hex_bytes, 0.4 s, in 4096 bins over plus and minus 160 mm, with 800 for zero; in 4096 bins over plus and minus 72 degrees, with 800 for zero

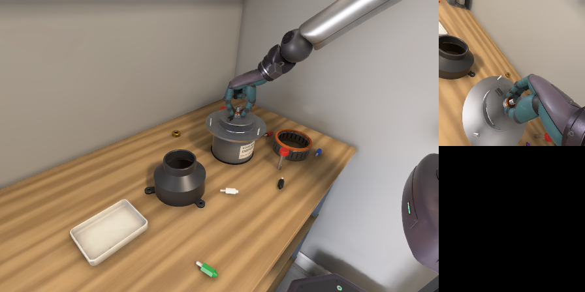R 83 330 644, -3 100 2, -94 -3 33, 18, tips 14 29 124, 24 62 126, 5 62 125, -10 43 56, -22 42 51. Base. Camera 483, 5 58 81, 100 -8 0

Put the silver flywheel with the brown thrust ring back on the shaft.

800800806800800800BE97E56A88638218E88417F98B9836800800800800800800800800800
